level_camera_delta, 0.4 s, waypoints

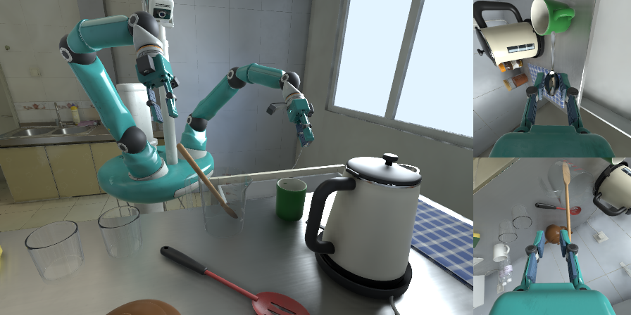R -168 99 547, 28 84 -47, 93 -36 -8, 28. L 223 205 701, 15 70 -70, -7 71 70, 27. Camera 525, 0 36 93, 100 -1 0

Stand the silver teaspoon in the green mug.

R500500500500500500500 L481471446499535462474
